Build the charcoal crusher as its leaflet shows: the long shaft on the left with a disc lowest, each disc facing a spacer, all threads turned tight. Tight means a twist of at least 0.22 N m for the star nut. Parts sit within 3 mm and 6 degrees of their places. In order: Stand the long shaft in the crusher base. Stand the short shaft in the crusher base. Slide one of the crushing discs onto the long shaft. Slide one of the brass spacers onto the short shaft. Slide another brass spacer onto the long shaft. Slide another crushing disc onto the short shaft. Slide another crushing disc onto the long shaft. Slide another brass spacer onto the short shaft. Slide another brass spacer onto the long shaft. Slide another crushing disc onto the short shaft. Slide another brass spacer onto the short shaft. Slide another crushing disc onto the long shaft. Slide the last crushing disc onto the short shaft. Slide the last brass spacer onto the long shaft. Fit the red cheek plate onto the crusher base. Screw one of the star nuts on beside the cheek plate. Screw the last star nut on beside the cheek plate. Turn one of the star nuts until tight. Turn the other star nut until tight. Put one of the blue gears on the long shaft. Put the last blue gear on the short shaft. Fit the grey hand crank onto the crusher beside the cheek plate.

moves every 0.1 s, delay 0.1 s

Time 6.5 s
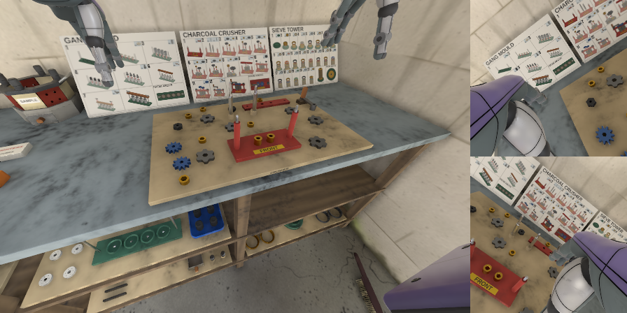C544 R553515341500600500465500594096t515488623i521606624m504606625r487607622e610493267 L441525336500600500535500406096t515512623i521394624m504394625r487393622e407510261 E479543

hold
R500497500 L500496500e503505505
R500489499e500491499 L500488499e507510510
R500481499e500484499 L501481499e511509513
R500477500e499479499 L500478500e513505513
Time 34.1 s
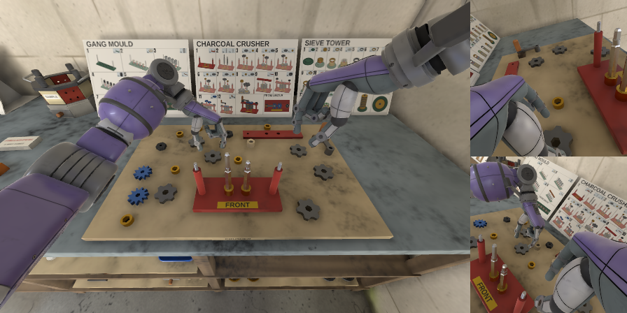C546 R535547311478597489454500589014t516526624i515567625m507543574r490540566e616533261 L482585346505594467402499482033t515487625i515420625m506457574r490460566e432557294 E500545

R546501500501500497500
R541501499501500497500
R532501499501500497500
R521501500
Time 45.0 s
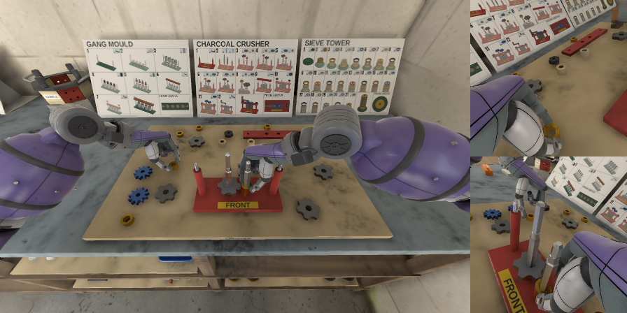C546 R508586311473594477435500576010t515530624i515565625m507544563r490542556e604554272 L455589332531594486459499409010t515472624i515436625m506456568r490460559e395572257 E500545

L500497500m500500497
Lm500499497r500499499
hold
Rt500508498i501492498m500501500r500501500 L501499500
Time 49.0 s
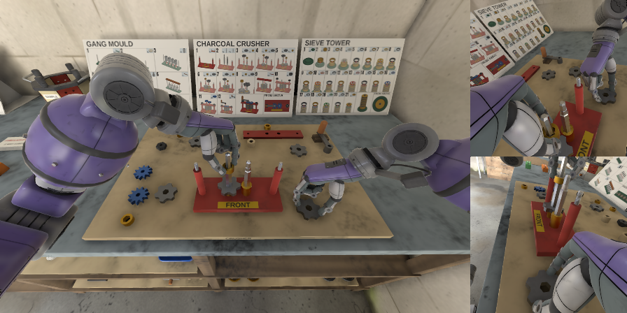C546 R546594300485594469410500544024t516520624i515574625m506543571r490540563e620548248 L496569310525594476433499426011t514471624i515436625m506455563r490457556e414570279 E500545

R500494500t500512498m500500497r500500497 L500524501
R501485500m501500497r500501497 L500527500
R500480500t500510498i501490498m501500497 L500522499
R500483500t501506499i501494499m500500497r500501498 L500515499
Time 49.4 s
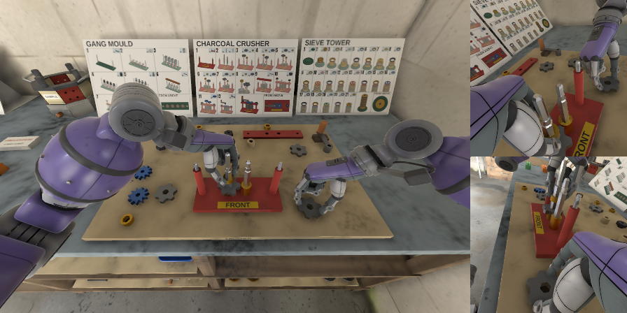C546 R546591300485594469410501544023t515520624i515574625m506543567r490540559e620547248 L496579311525594475433499426011t514471624i515436625m506455563r490457556e413575274 E500545

R500490500t501507499i501492499m500501498r500501498 L500508500
Rt501509499i501491499
Rt501511498i501490498m500501499r500501499
Rt501512498i501489498r500501499
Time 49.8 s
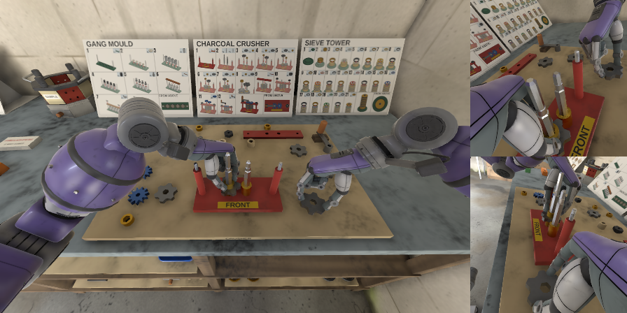C546 R546587300486594469410501544024t515520624i515574625m507544564r490542557e620546248 L496583311525594476433499426011t514471624i515436625m506455563r490457556e412576272 E500545

R500498500i501488498r500501499 Lt501492498i501507499
R500489500t501512498 L500500500t500497500i500502500
R499477501 L500499500t500501500i500499500
R495466502500501500500 Lt500501500
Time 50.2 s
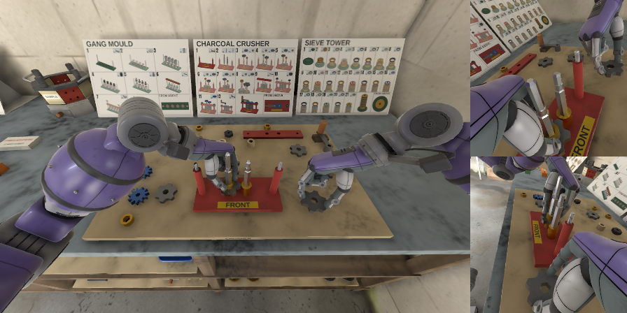C546 R546584300485594469410501544024t515520624i515573625m506545563r490543556e620545249 L496583311525594476433499426012t514472624i515435625m506455563r490457556e412576272 E500545

R491460503500502500500 L500498500t500502500i500498500
R484459504500502500500e495492516 L500486500t500502500i500498500
R477463506500502500500 L500472500t500502500i500498500
R469472509500502500500 L500460500t500503500i500498500m500501504r500501503
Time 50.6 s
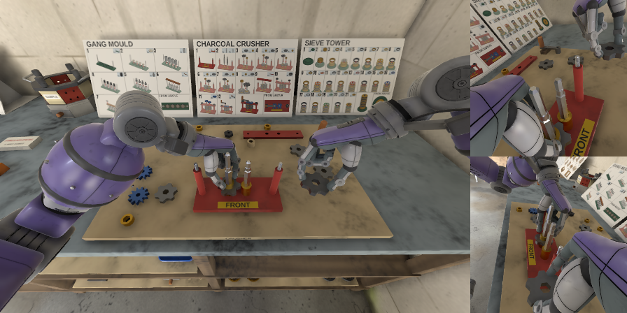C546 R540567302485594469411501546024t515520624i515573625m506545563r490543556e619542253 L496578311525594476433499426015t514474624i515432625m506455563r490457556e412575273 E500545

R462481511 L499452501t501503500i500498500m500500506r500501505
R459489512500502501500 L493451501500499500500t501508500i500492500m500500506r500501505
R457494512 L484459500t501510500i500489500m500500506r500501506
R458496511500502500500e474499531 L470484500500499500500t500509500m500501505r500501505
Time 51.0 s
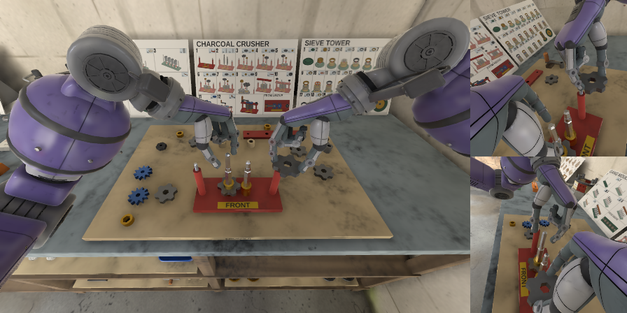C546 R524560307484594469412501548024t515520624i515573625m506545563r490543556e610543268 L494559311525594476434499425023t515480624i515427625m506456569r490458561e414565282 E500545

R460496511500502500500 L458509501500498500500m500501504r500501504
R470499509 L455525501500498500500
R481501505501501501500 L457530501500498500500
R492501502 L459532500r500500501
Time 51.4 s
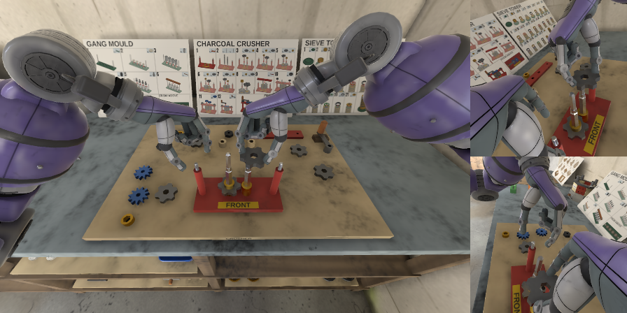C546 R509559311483594469413501550024t515520624i515574625m506545563r490543556e599543280 L477563311526594477436499423033t515487624i515420625m506457574r490460565e403565273 E500545

L459533500500498501500e476510458
R500500500 L461533501
L464534501500498500500
L474530500
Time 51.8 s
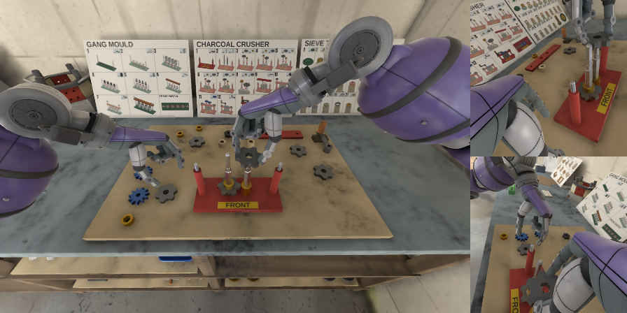C546 R507559311482594470414500550024t515520624i515574625m506545563r490543556e597543281 L459577312527594478438499422033t515487624i515420625m506457574r490460566e392569255 E500545

L485524500500499501500
L494514500
hold
hold
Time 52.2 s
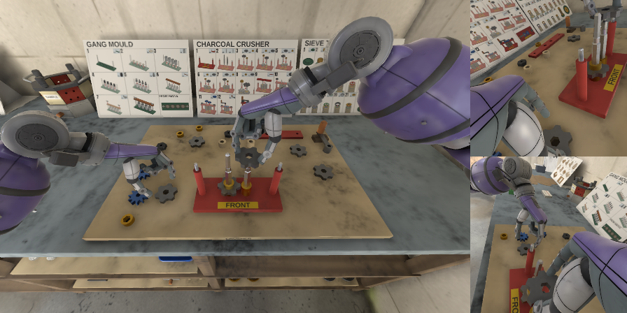C546 R507559311482594470414500550024t515520624i515574625m506545563r490543556e597543281 L453586312527594478439499421033t515487624i515420625m506457574r490460566e389571247 E500545

L500500500
R500500500 L500502500
R500503501499501500500 L500512501501500499500
R500507501 L500522501t500497500i500503500
R500514500499501500500 L500522500t500491500i500508500
